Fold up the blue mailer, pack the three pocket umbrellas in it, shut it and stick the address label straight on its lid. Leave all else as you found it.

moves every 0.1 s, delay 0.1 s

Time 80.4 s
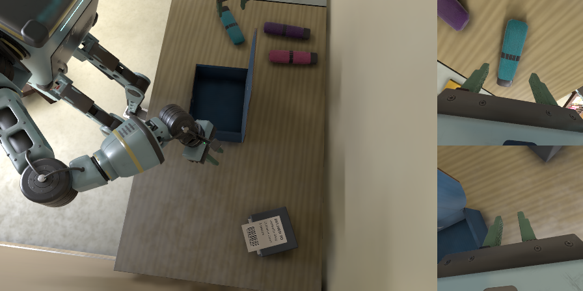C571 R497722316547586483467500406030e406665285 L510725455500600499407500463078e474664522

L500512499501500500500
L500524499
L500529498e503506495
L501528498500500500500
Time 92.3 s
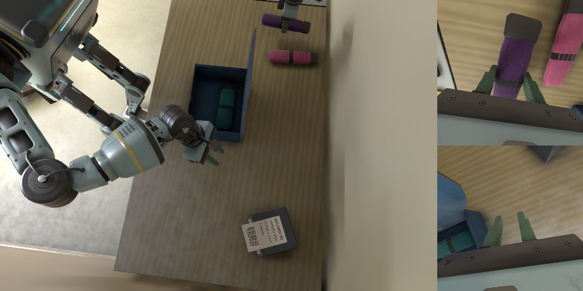C571 R498722316547586483467500406030e406665285 L557733446500600501471501404049e491670486

L457489492500516501500
L450486491499517501500
L448485490499518501500
L447486489500519501500e491492523
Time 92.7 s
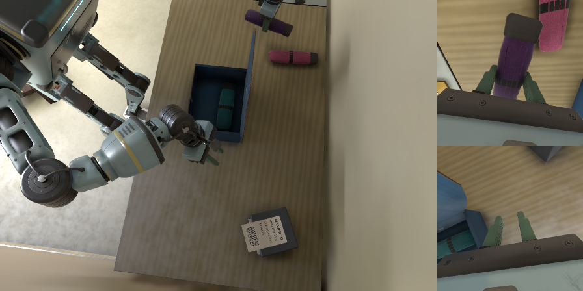C571 R498722316547586483467500406030e406665285 L538728443501600501449501414049e487668501

L448488487500519501500
L450489481500519501500
L453493474500519501500
L456497468500520501500
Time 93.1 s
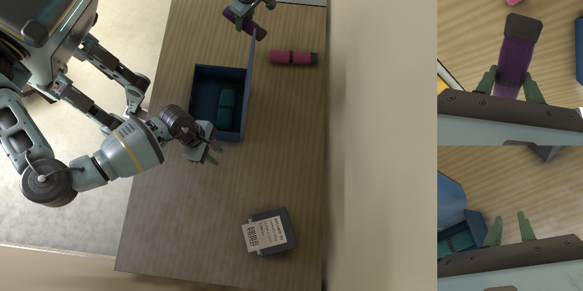C571 R497722316547586483467500406030e406665285 L515723436501600501427501432049e485667505

L458498464500520501500e509501480
L462498460500519501500e512501472
L470499456500519501500e513504465
L478500452500519501500e513505458
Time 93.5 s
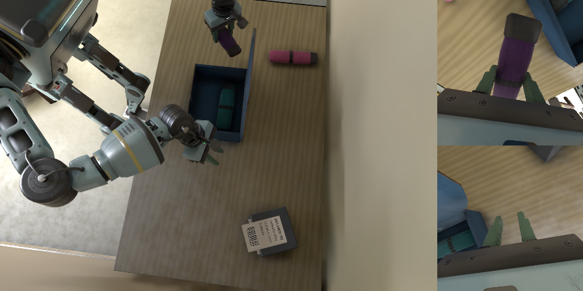C571 R497722316547586483467500406030e406665285 L498722420500600501410500456049e490668493

L486499448499519500500e512501451
L491500446500519500500
L493499445500518500500
L493499445499518500500
